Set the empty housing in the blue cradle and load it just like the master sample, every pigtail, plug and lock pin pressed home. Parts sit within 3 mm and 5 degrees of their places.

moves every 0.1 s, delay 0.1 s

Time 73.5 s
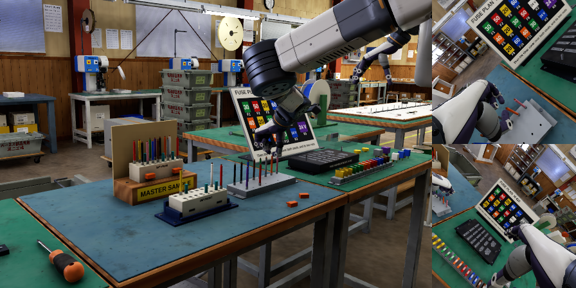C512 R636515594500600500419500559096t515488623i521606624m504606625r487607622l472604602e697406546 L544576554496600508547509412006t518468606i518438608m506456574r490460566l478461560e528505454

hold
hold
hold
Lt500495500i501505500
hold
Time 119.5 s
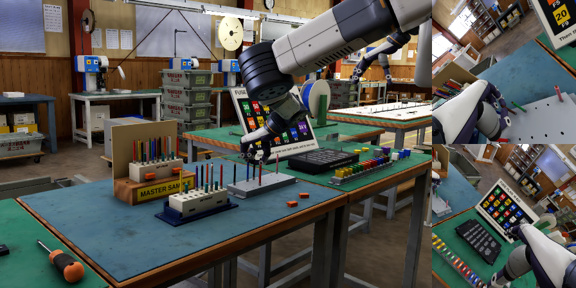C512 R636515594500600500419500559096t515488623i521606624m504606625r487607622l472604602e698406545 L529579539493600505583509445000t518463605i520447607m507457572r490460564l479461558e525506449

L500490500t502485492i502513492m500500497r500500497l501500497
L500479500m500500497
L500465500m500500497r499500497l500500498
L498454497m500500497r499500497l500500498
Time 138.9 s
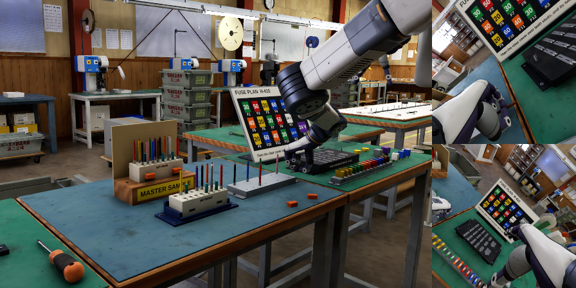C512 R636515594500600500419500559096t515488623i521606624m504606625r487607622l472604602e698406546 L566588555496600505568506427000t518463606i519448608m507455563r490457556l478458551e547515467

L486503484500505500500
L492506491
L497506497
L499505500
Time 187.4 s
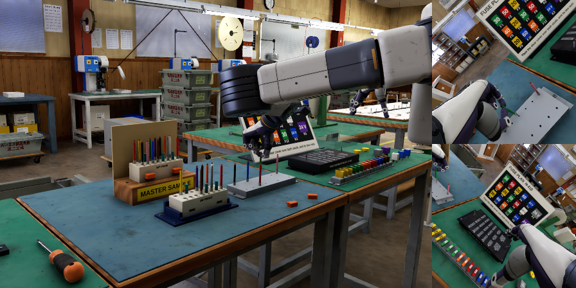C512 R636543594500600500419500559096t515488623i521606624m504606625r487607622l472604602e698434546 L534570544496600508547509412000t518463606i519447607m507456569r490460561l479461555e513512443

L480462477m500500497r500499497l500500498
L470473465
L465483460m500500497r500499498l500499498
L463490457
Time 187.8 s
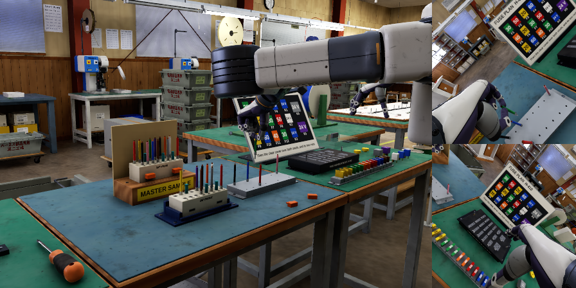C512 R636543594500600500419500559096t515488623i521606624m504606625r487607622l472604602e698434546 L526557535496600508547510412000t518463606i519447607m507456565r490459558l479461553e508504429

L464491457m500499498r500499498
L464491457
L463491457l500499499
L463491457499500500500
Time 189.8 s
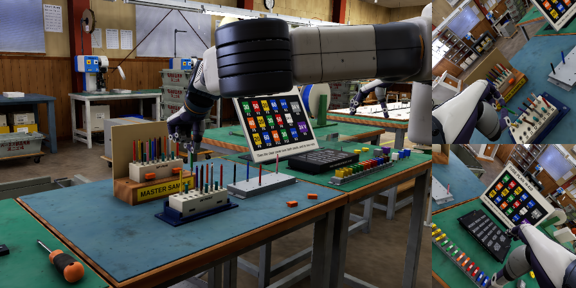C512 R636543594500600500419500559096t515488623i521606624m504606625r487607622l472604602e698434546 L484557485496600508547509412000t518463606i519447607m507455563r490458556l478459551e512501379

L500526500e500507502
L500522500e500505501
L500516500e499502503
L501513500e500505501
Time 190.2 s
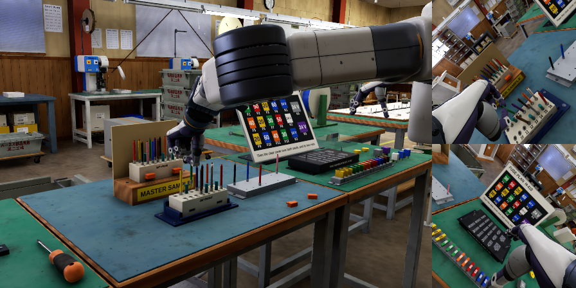C512 R636543594500600500419500559096t515488623i521606624m504606625r487607622l472604602e698434546 L484567485496600508547509412000t518463606i519447607m507455563r490458556l478459551e512504380

L500506500e500503501
hold
hold
hold
L500504500t503482489i504517487r499499500
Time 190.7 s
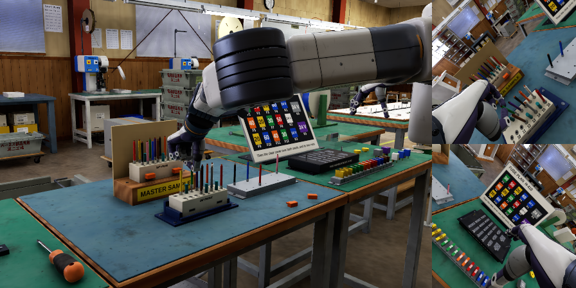C512 R636543594500600500419500559096t515488623i521606624m504606625r487607622l472604602e698434546 L484568485496600508547510412000t518463606i519447607m507455563r490458556l478459551e512504380

L500507499t503481488i504518486
L500510499t503480488i504519486
L500512499
L500512499
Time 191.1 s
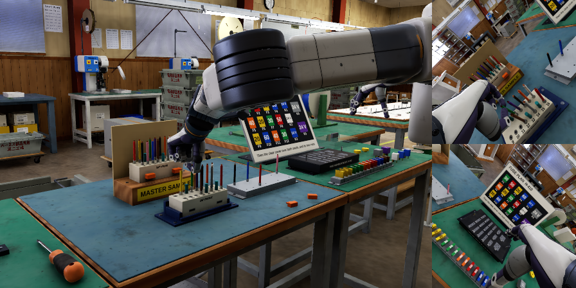C512 R636543594500600500419500559096t515488623i521606624m504606625r487607622l472604602e698434546 L484570485495599509547510412000t518463605i519447607m507455563r489457556l478459551e512505380

L500513498
L499512498
hold
L499504499
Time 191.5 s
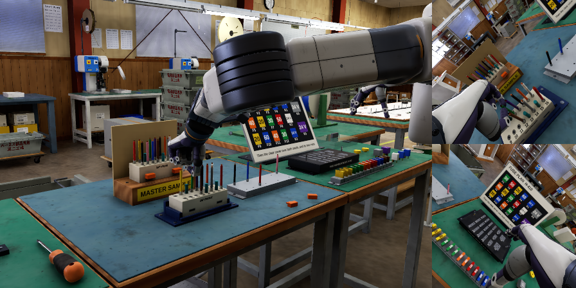C512 R636543594500600500419500559096t515488623i521606624m504606625r487607622l472604602e698434546 L484571485495599509547510412000t517463605i519447607m507455563r489457556l478459551e512506380

L499500500t503485492i503515490
L499499500t501495498i501506497
Lt500501500i500499500
L500499500t500503500i500497500
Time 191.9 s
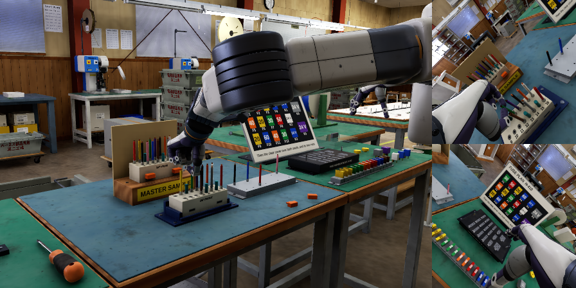C512 R635543594500600500419500559096t515488623i521606624m504606625r487607622l472604602e698434546 L484571485496600508547509412000t517463606i519447608m507455563r489457556l478459551e512505380

Lt500505500i499494500
Lt500507502i499491500m500501505r500501502l500501503
Lt500504501i499493500m500501506r500502506
Lt501500500m499500506r500501504l501502506
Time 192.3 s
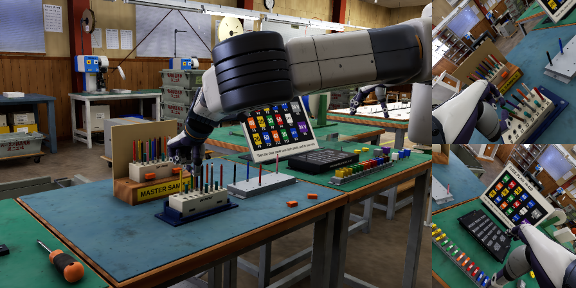C512 R636543594500600500419500559096t515488623i521606624m504606625r487607622l472604602e698434546 L484571485496600508547509412007t517469607i518440608m507456565r490458557l478459552e512505380

Lt500498499m499500506l501501503
Lm500501505r501502504
Li500501500m500500502l500500502
Lm500500502
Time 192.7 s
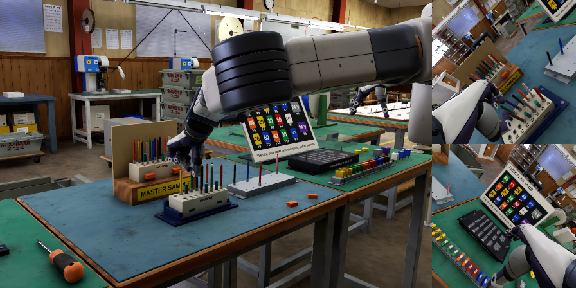C512 R636543594500600500419500559096t515488623i521606624m504606625r487607622l472604602e698434546 L484571485496600508547509412007t517468606i518437608m506456572r490459561l478461556e512505380

Lr500500502
Ll500500502
L500493501
L501481502r500499501l501500501
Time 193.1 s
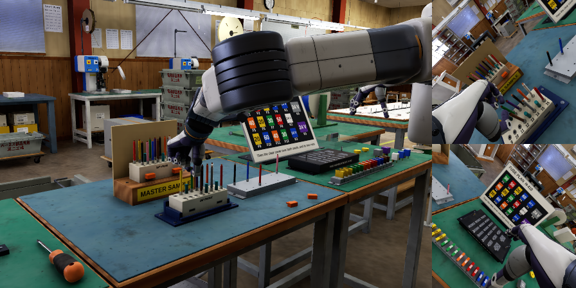C512 R636543594500600500419500559096t515488623i521606624m504606625r487607622l472604602e698434546 L484571485496600508547509412006t517468606i518438608m506456574r490461565l478461559e512505380

L509477511500497500500l501500501
L521485525499492500500
L532496539498489501500
L537502547498487502500
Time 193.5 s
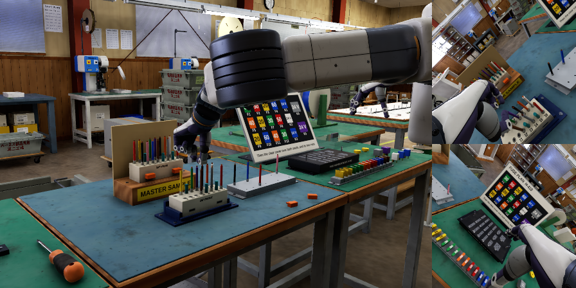C512 R636543594500600500419500559096t515488623i521606624m504606625r487607622l472604602e698434546 L489564491495600508553509416006t517468606i518438608m506456574r491460566l479461560e511504383

L539503549499486502500e490512559
L539504549499486501500
L539503549498486501500
L540504549498486502500
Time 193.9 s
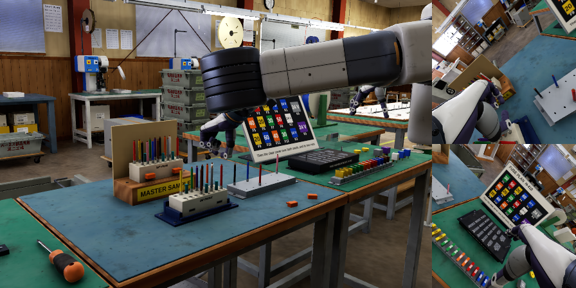C512 R636543594500600500419500559096t515488623i521606624m504606625r487607622l472604602e698434545 L506566512492600504569508428006t517468606i518438608m506456574r491460566l479461560e507510412

L540504549498485502500
L538505548498485502500
L533511541499488502500
L523523527499492501500
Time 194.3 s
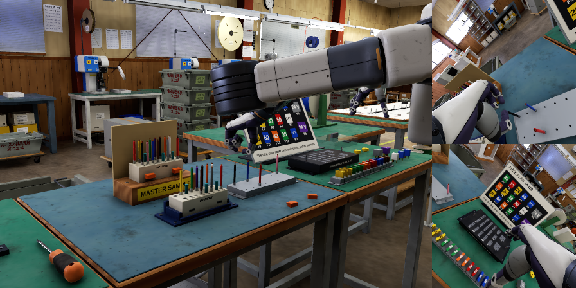C512 R636543594500600500419500559096t515488623i521606624m504606625r487607622l472604602e698434545 L519567529490599500580508441006t517468606i518438608m506456574r491460566l479461560e510513434

L512530514
L504527505
L500517501
hold
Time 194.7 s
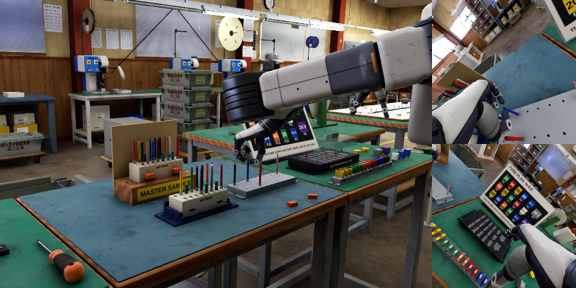C512 R636543594500600500419500559096t515488623i521606624m504606625r487607622l472604602e698434545 L523577534489599499583508445006t517468606i518438608m506456574r491460566l479461560e516519445

hold
L501500500
hold
Lt500496500i500505500
hold
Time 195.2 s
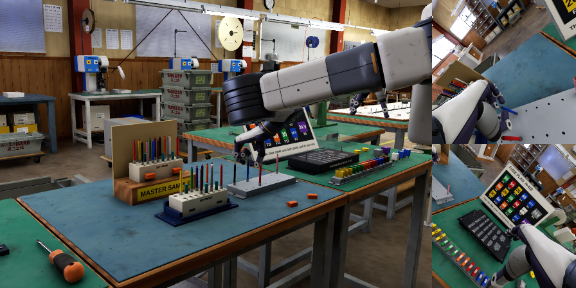C512 R636543594500600500419500559096t515488623i521606624m504606625r487607622l472604602e698434545 L524578534489599499583508445006t517468606i518438608m506456574r491460566l479461560e516520445

Lt500496500i500505500
Li501505500
Li500505500
Lt500498501i500505500
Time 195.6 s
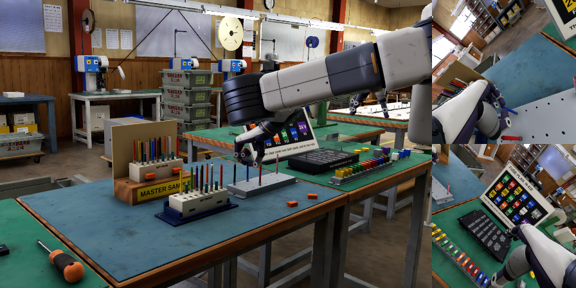C512 R636543594500600500419500559096t515488623i521606624m504606625r487607622l472604602e698434545 L524578534489599499583508445000t517464606i518444608m506456574r491460566l479461560e516520445

Lt501500499i501502498
Lt502493496i502507495m500500498r500500497l500500498
Lt502488491i503512491m500500497
Lt501487492i502512492m500500497l501500497
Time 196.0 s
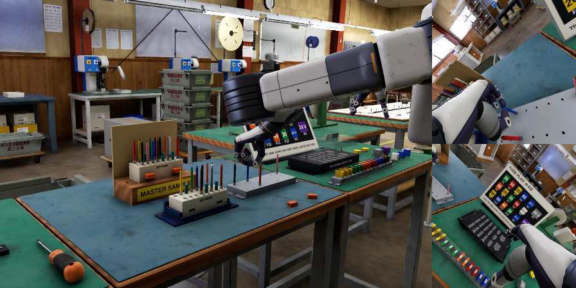C512 R636543594500600500419500559096t515488623i521606624m504606625r487607622l472604602e698434545 L524578534489599499583508445000t518463605i520447607m506456573r491460565l479461559e516520445

L500498500t501486492i502513492m500500497r500500497l501500497
L500490500t502486492m500500497
L499480499m500500497r499500497l500500498
L496467495m500500497r499500497l500500498
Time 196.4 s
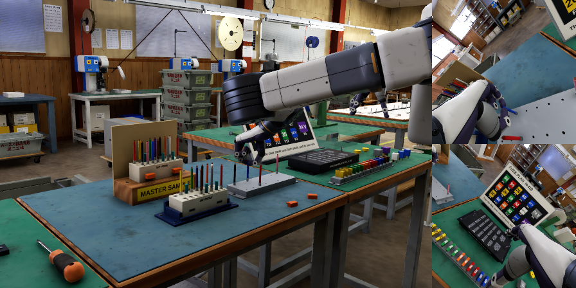C512 R636543594500600500419500559096t515488623i521606624m504606625r487607622l472604602e698434545 L524576534489599499583508445000t517463606i519447607m506456569r491460561l479461556e516518445

L492460488
L483462474m500500497r500499497l500499498
L475471461e483487457
L468478452m500500497l500499498e483489446
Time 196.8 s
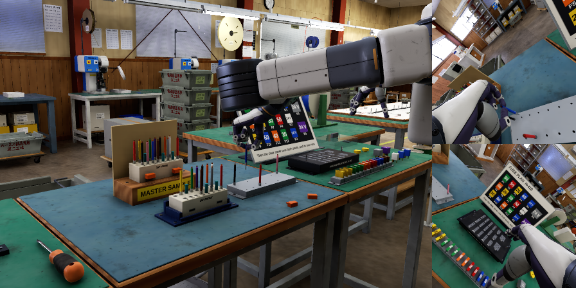C512 R636543594500600500419500559096t515488623i521606624m504606625r487607622l472604602e698434545 L521563530489599499583509445000t518463606i519447607m506456566r490460559l479460554e512512440

L468480450500500500500
L468480451m500499498r500499499l500499499
L468480451
L468480451
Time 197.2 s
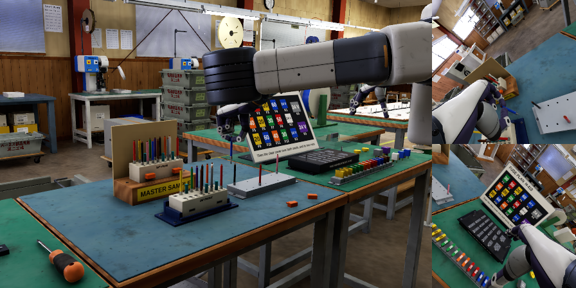C512 R635543594500600500419500559096t515488623i521606624m504606625r487607622l472604602e698434545 L508555511489599499583509445000t518463606i519447607m506456563r490459557l478459552e506507418

L468481451r500499499
L468481451
L468484452
L473501459
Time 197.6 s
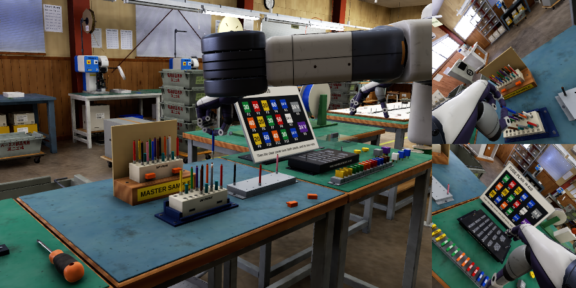C512 R636543594500600500419500559096t515488623i521606624m504606625r487607622l472604602e698434545 L494546489489599499583509445000t518463606i519447607m506455563r490458556l478458551e508501390

L479521468
L489539482
L495543493
L499537500
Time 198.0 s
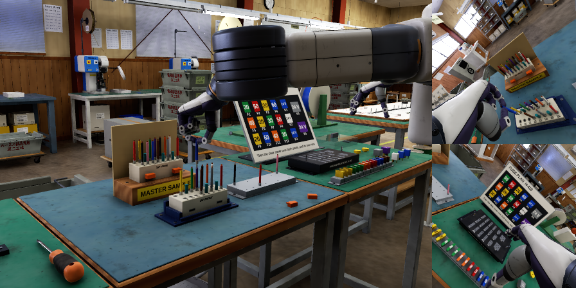C512 R636543594500600500419500559096t515488623i521606624m504606625r487607622l472604602e698434545 L487555478489599499583508445000t518463606i519447607m506455563r490458556l478458551e511504381

L500525501
L501512500
hold
hold
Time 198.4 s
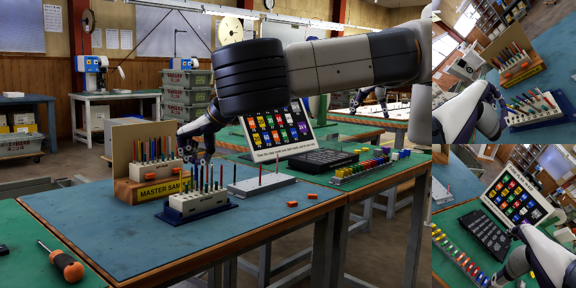C512 R636543594500600500419500559096t515488623i521606624m504606625r487607622l472604602e698434545 L487564478489599499583509445000t518463606i519447608m506455563r490458556l478458551e512507381

hold
L500505501
L500510501501500501500
L500512500
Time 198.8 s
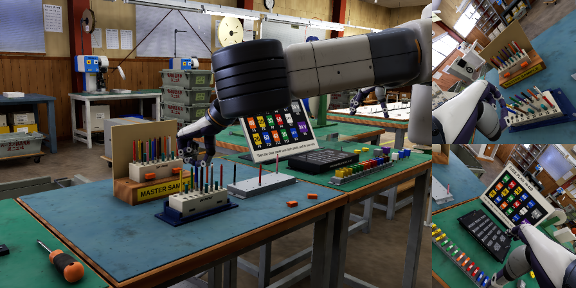C512 R636543594500600500419500559096t515488623i521606624m504606625r487607622l472604602e698434545 L487565478489599499583509445000t518463606i519447608m506455563r490458556l478458551e512507381

L500510500
L500506500
hold
hold
